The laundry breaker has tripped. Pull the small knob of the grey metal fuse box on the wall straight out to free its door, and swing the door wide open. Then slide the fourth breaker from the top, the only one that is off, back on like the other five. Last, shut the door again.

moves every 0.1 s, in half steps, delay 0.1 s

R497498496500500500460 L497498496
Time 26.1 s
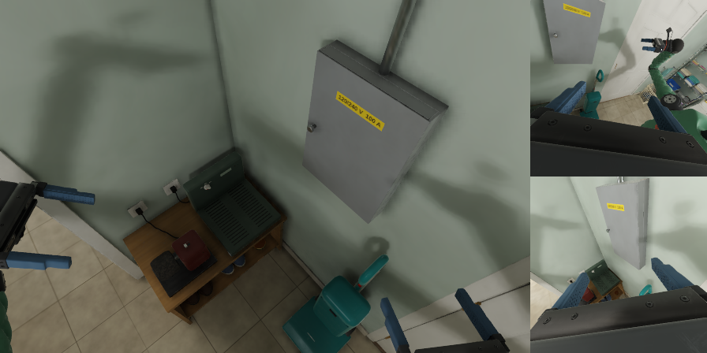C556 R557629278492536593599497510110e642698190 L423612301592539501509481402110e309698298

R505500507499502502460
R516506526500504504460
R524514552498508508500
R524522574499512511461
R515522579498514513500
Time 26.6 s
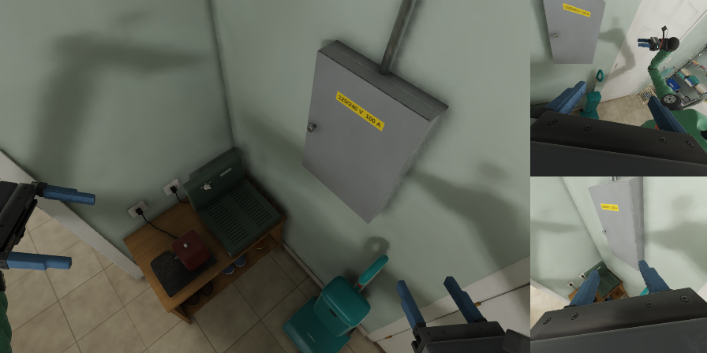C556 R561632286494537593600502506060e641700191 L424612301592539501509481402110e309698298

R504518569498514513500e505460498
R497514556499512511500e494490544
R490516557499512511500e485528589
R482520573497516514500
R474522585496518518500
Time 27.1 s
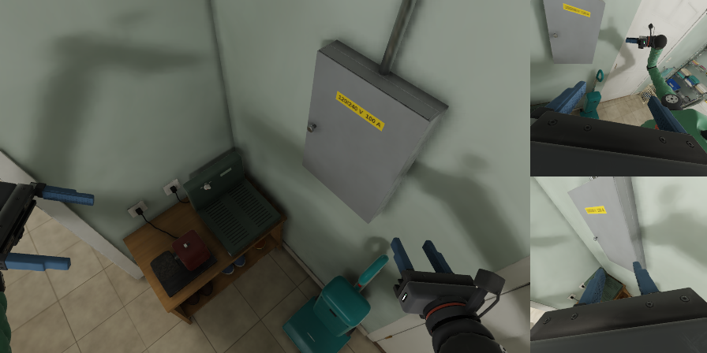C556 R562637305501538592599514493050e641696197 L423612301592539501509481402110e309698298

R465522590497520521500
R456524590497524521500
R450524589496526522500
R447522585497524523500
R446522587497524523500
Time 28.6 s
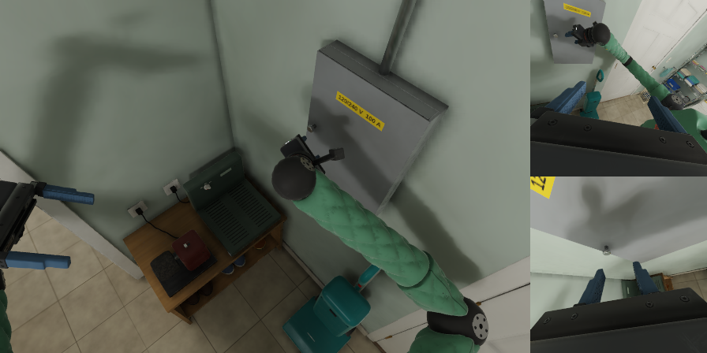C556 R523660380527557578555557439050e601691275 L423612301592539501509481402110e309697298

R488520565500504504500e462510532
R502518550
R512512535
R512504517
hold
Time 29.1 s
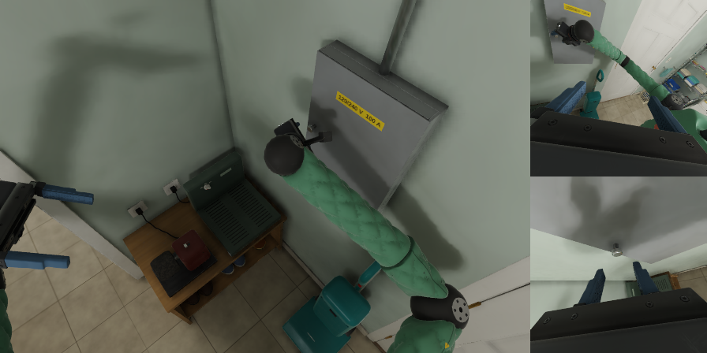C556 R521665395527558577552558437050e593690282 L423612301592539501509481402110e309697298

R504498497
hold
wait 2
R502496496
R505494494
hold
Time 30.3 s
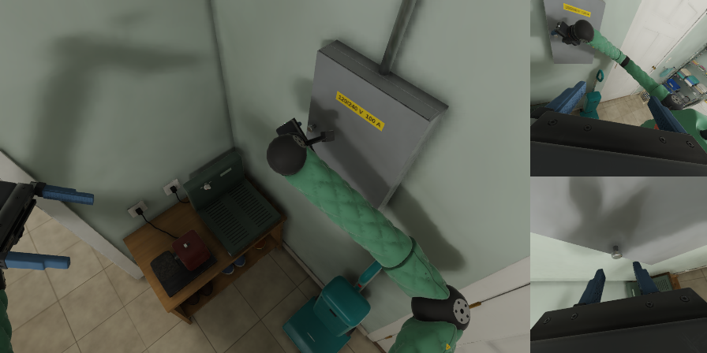C556 R522665395527558577552559438050e594690281 L423612301592539501509481402110e309697298

R527510527
R525510526500500500486
R521508521
R513506515
R506502505
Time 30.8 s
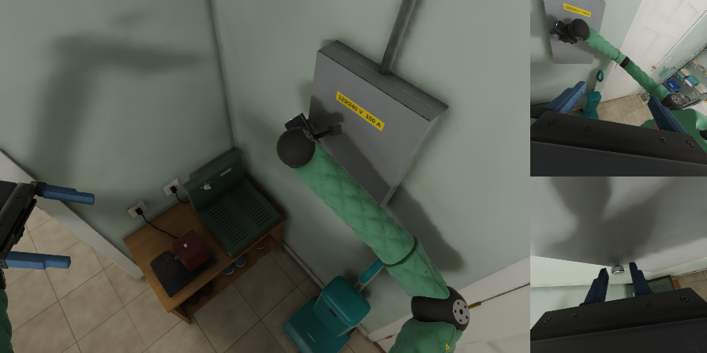C556 R528668402527558577552558437036e594692281 L423612301592539501509481402110e309697298

R503498499
hold
R502496496502500501464
hold
hold
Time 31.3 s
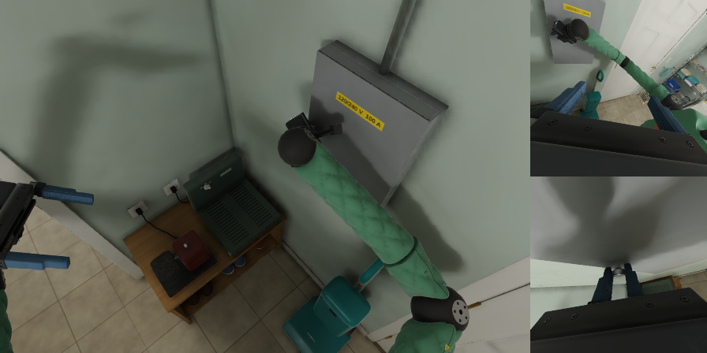C556 R528668403527558577552559438022e594692281 L423612301592539501509481402110e309697298

hold
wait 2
R496498489500496500500
R486498482500492500500
R477498471500486500500
R468498460500480500500
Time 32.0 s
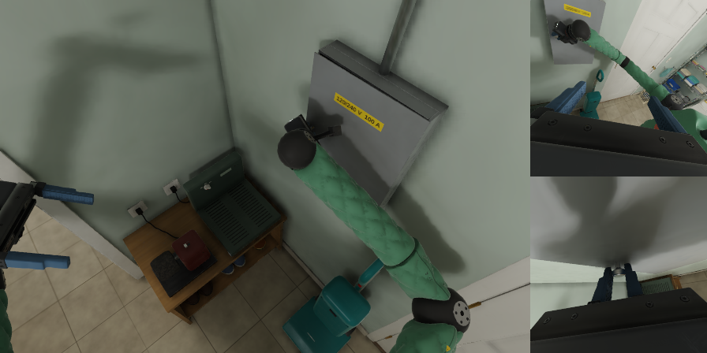C556 R526668401523558578554559440022e595693280 L423612301592539501509481402110e309697298

R462498446500474500500
R455498433500468500500 L504498500500500500460
R457498425499466502500e527514473 L520506510500498500460
R459496420499464502500 L539514521502496501460
R467496417499464502500 L559524534503492504460
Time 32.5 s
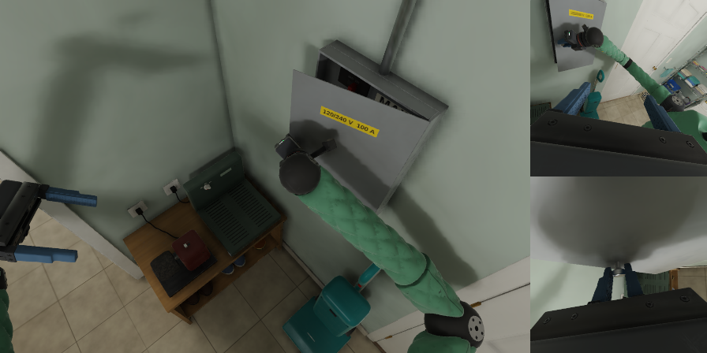C556 R514668385500558582569559458022e601696274 L425613303592539502510481402085e310698299

R471496414500464500500 L572530544503490504460
R477496411500464500500 L581536553503488504460
R482496411500464500500 L582538556503486504465
R487496409500464500500e541508449 L583540557504484504500
R492496407499466502500 L582538556504482504500
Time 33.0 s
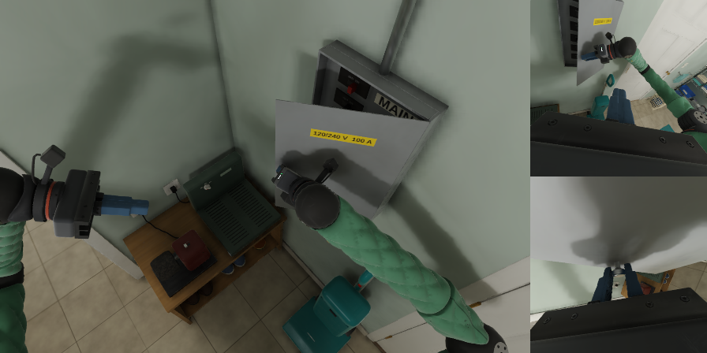C556 R506668361469558576580559487022e614699259 L448624318590542514522484404000e321698306

R499496406499466502500 L582538556504482504500
R504496406500464500500 L581540558504482506500
R511494410500466500500 L578538559504482506500
R517494410500466500500 L578538559504480504500
R524494411500466500500 L578538559506480505500e561508526
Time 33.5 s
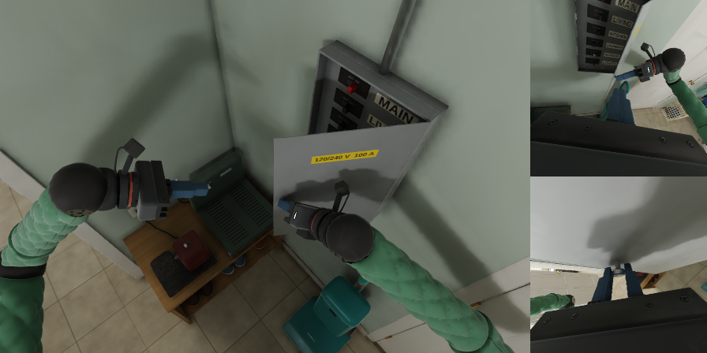C556 R507668339447557563580559513022e623700245 L468634333585546527536489407000e331697311

R528494411500466500500 L578538559506480505500e565508526
R535494415500466500500e534498426 L577538556504482504500e565506521
R539494417498466499500e531496424 L577538556504482504500e569504523
R545494422498466499500e528496425 L577536556504482504500e574504521
R549494424501466498500 L577536556504482504500
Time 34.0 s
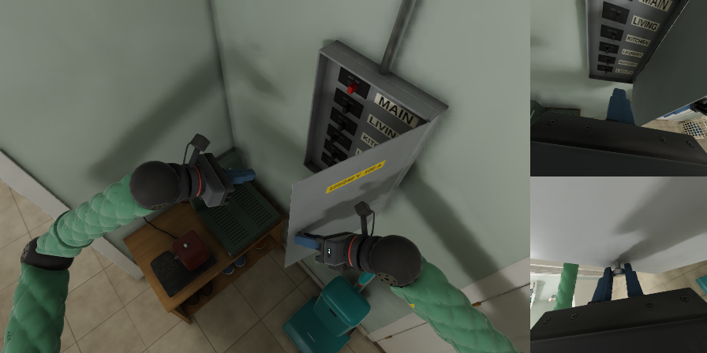C556 R517668315427557538569560542022e635700219 L493646351576549544553495415000e352696319

R555494429501466498500 L578536554504484504500
R559494431501466498500 L582536551504486504500
R560494438498466499500 L579532548503488504500
R561494443498468499500 L578530545503488504500
R556494454500472500500 L567524535
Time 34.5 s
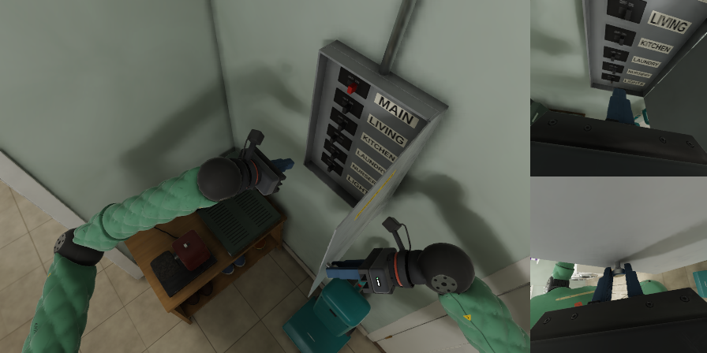C556 R533668298419557512551560562022e640697200 L515657365567551554563500422000e371695322

R551494460501476498500 L559518525
R539494470499482497500 L546512516
R526494479499486497500 L531506509
R513494487 L514500503
hold
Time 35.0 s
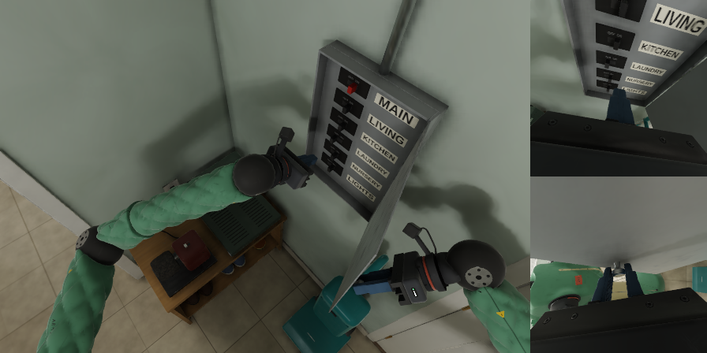C556 R543668292418557499540559569022e641695195 L527661370567550555564500423000e381696323

L497496496
L497496496
hold
hold
R498494495 L496494494
L495492493
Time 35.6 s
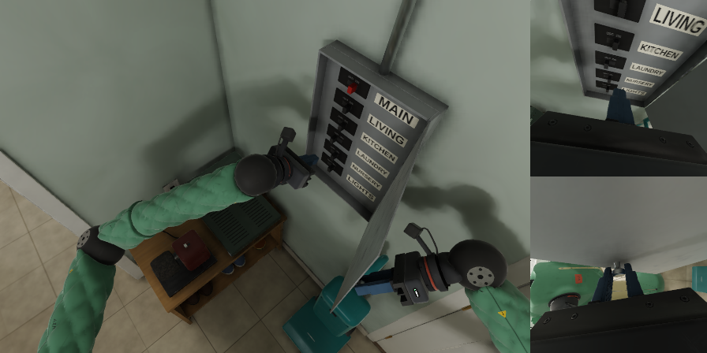C556 R543668292418557498540559570022e641694194 L527660369567550555564500423000e382696323

hold
hold
hold
L501506516
L506518538
L507530562
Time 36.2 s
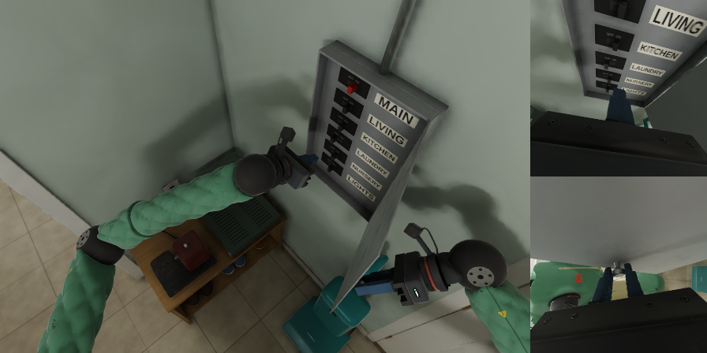C556 R543668292418557498540559570022e641694194 L527661371567550555564500423000e382696323

L509536576
L517536582
L525532579
L531522564
L534514553
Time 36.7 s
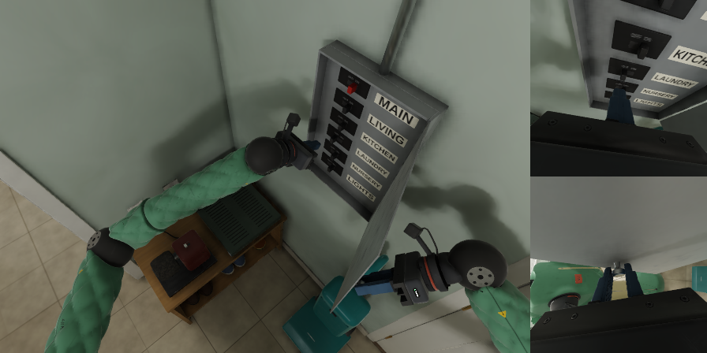C556 R543668292418558499541559569022e641694194 L532671391567551554563500423000e388699323

L531504536
L525498521
L519494507
L514494494
R496494496 L509494487
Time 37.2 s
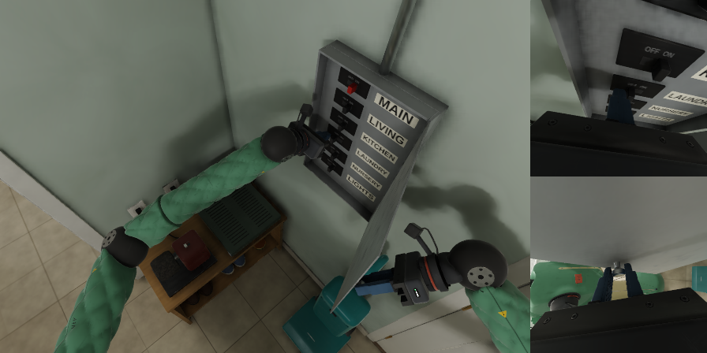C556 R543668292418558498540559570022e641694194 L541673400567550555563500423000e398697323

L509494482
L509494482
L506494483
L498496486
L488496488
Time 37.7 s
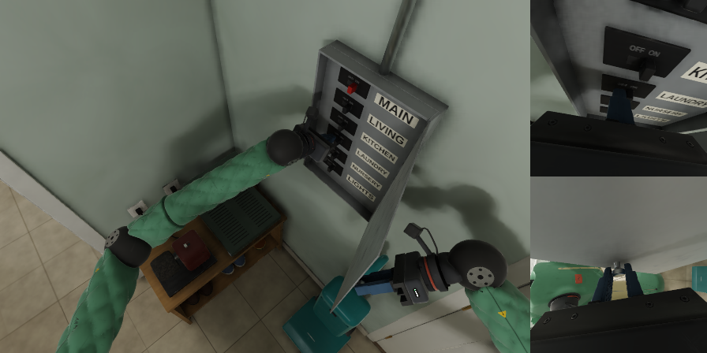C556 R543668292418558499541559570022e641694194 L544673397567550555564500423000e399697323

L477492484
L466486479
L452480474
R497494496500500500500 L444472473
L444468473
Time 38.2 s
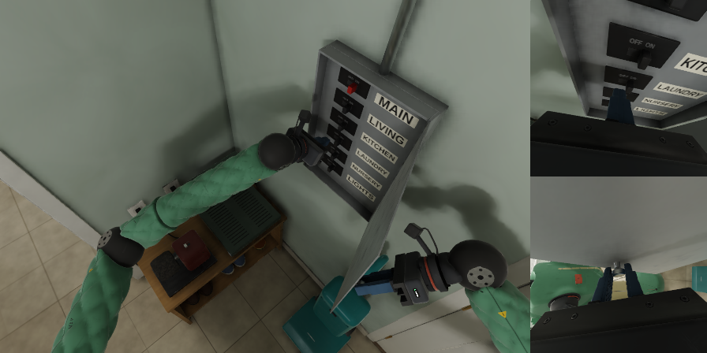C556 R543668292418557499541559569022e641694194 L537671393567550555564500423000e393698323

R498494495 L449468477
L458474481
L468480484500500500500
L480488490
hold
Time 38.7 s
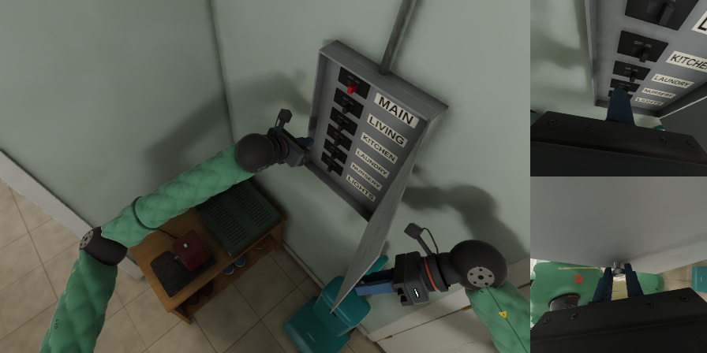C556 R543668292418557499541559570022e641694194 L526665388567550555564500423000e382697323

hold
hold
R479494505500508500500 L476494495
R461494516500518500500 L451492496
R442494532500526500500 L426490501
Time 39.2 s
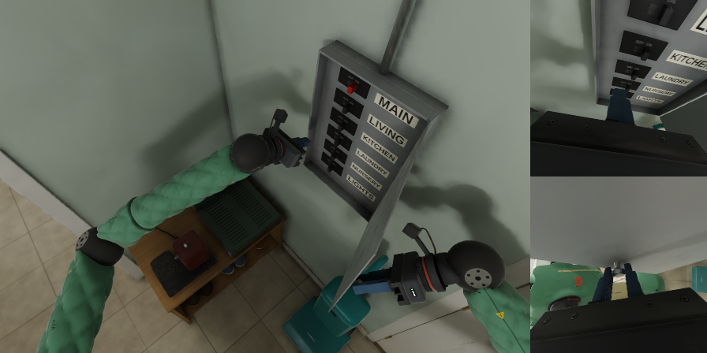C556 R541668293418558502543559568022e641694195 L522664387567550555564500423000e380697323

R432494542500532500500 L414488507
R427494553500536500500 L406484514
R431494559502538501500 L404482518500500500540
R435494564501536503500 L405480520500500500540
R441494569501536503500 L407480521500500500540
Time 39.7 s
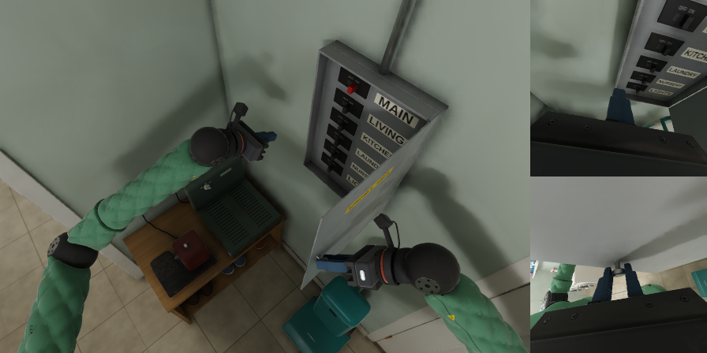C556 R524668307424559528564559549022e638698208 L498661391567550555564500423000e363698321

R446494574502536501500 L411480523500500500540
R452494579502538501500 L415480523500500500539
R458494582504538502500 L428482520
R466494583504536502500 L440484517
R474494585502536501500 L454486511
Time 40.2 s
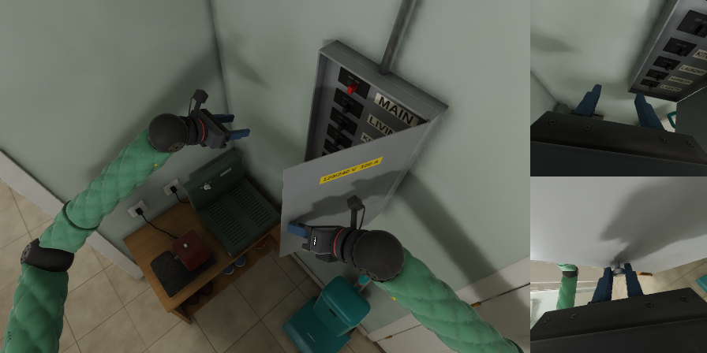C556 R510668328439558553577559524022e631700230 L477657397567550555564500423060e348698317

R478496590502538501500 L465490507
R486496587502536501500 L483494503
R492496588502536501500e450498578
R499496589502536501500e451496572
R506496588503536499500e451498567
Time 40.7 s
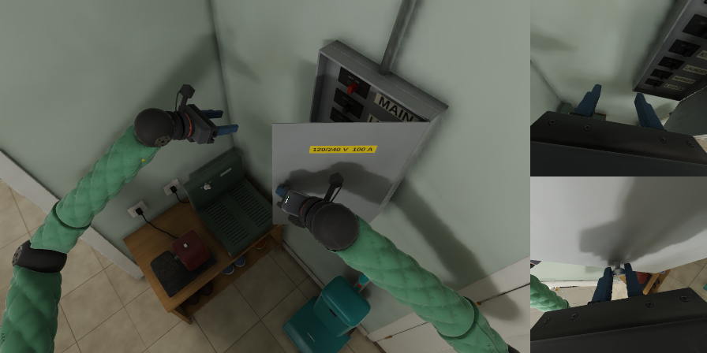C556 R506668353462558572580559495022e620699251 L470656400567550555564500423060e343697316

R514496589503538499500e450498565
R519496588500538500500
R526496582500536500500
R532496580501536498500
R539498579501536498500
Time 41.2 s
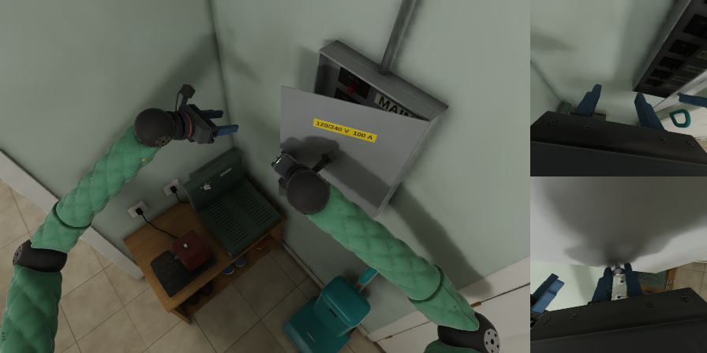C556 R510668377490558581573559466022e608696267 L470656400567550555564500423060e343697316

R543498575501536498500
R548498566501534498500
R547498559501530498500e466490532
R542498545501526498500
R536498536501522498500
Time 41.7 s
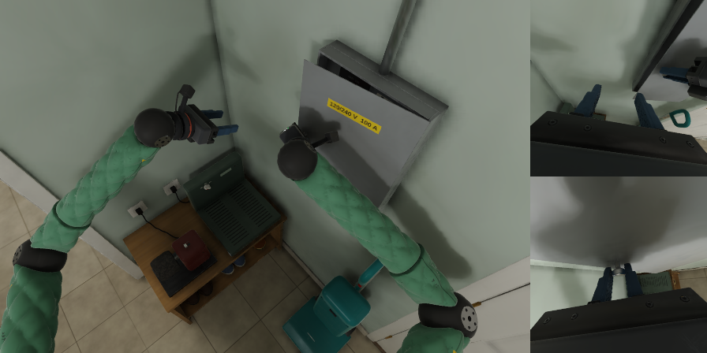C556 R522668397517558580558559444022e598693277 L470655400567550555564500423060e343697316

R529498523500516500500
R523498516500512500500
R516498508498506499500
R510498503498504499500
R504498500
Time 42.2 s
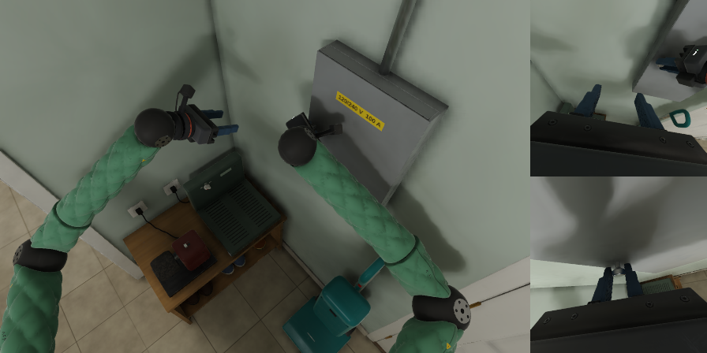C556 R528668403526558577551559438022e595691281 L470655399567550555564500423060e343697316

hold
hold
hold
hold
hold
L505498498
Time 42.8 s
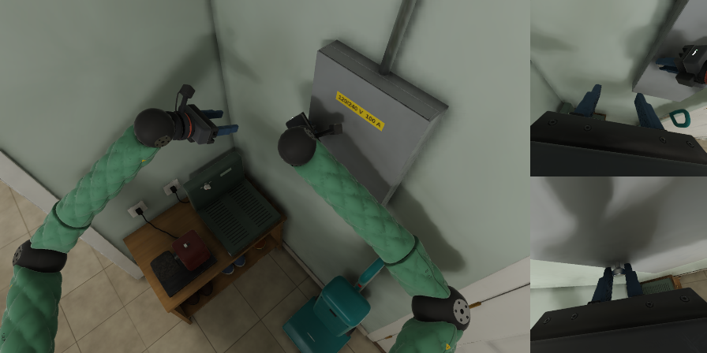C556 R528668403527558577551559437022e594691281 L470655399567550555564500423060e343697316

hold
hold
L501496498
hold
R504498500501500498540
R504498500501500498540
